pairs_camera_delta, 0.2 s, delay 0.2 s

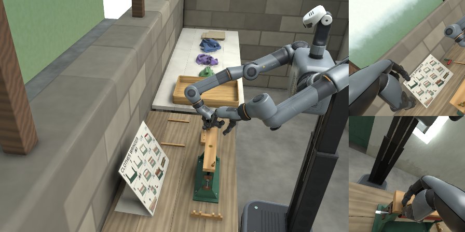R 192 59 1761, 3 85 53, 84 26 -47, 0, tips 15 35 123, 24 51 121, 6 44 72, -13 40 64. L 177 48 1272, -27 74 62, 85 49 -21, 26, tips 16 -18 124, 26 -75 125, 6 -44 75, -13 -40 67. Base. Camera 1225, 2 -85 -53

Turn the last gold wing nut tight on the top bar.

R: position x=-3 y=+3 z=-4 rotation rx=-0.3 ry=+2.9 rz=+2.7 grip=+8 thumb thumb_x=+2 thumb_y=-5 thumb_z=+1 index index_x=+1 index_y=+14 index_z=+5 middle middle_x=+0 middle_y=+0 middle_z=+3 ring ring_x=+0 ring_y=+0 ring_z=+3 | L: position x=+1 y=+0 z=-1 rotation rx=+0.0 ry=+0.0 rz=+0.1 grip=-1 thumb thumb_x=+0 thumb_y=+0 thumb_z=+0 index index_x=+0 index_y=+0 index_z=+0 middle middle_x=+0 middle_y=+0 middle_z=+0 ring ring_x=+0 ring_y=+0 ring_z=+0 | base forward=+0 left=+0 turn_left=+0.0
